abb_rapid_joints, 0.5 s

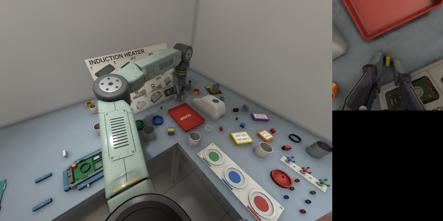R joints -9 105 91 73 75 93 -51, 762 -285 30, 0 0 -100, 22 98 0, 17. Torso joints 583. Base. Camera 234 -27 467, 69 -24 -68, -32 -95 0
MoveAbsJ [-9.5,105.4,91.3,73.2,74.9,93.4,-51.4], vmax, fine, tool0;
g_MoveTo 16.7;
Set_torso [582.6];
Set_base [0.0,0.0,0.0];

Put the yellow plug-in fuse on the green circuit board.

MoveAbsJ [-9.6,105.2,91.4,73.4,75.1,93.1,-51.5], vmax, fine, tool0;
g_MoveTo 6.7;
Set_base [-0.1,-0.1,0.0];
